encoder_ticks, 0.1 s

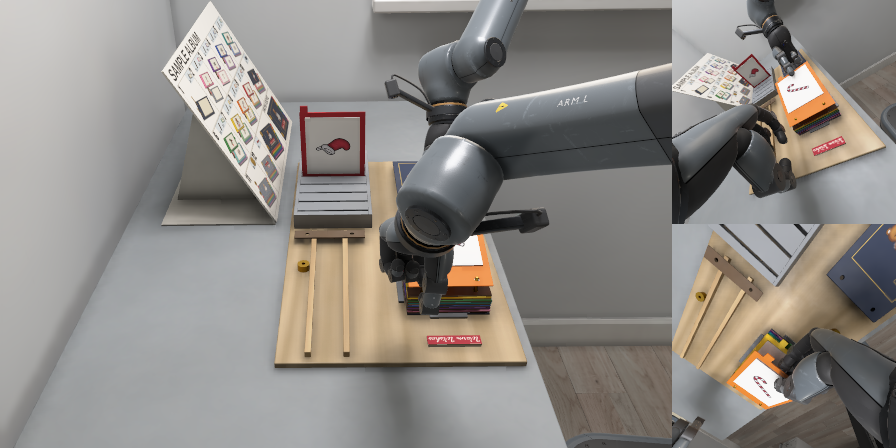R joints 80 61 -102 111 118 -30 123, 497 -23 91, -12 95 -28, 6 -27 -96, 0, tips 17 39 122, 24 55 124, 6 54 124, -14 43 57. L joints 79 78 -96 110 121 -34 -47, 529 200 106, 0 0 -100, -30 96 0, 11, tips 17 -27 108, 26 -65 109, 6 -44 75, -13 -40 66. Torso joints 672. Base. Camera 551 816 582, 10 -84 -53, -99 -11 -1
2963,2742,889,3310,3388,1703,3453,0,17,39,122,24,55,124,6,54,124,-14,43,57,2942,2941,953,3297,3425,1665,1509,11,17,-27,108,26,-65,109,6,-44,75,-13,-40,66,672,0,0,2048

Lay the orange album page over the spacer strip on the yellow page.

2961,2739,886,3310,3384,1707,3456,0,19,54,117,23,46,120,6,47,120,-13,42,57,2943,2941,953,3297,3425,1665,1509,12,17,-27,108,26,-65,109,6,-44,74,-13,-40,66,672,0,0,2048
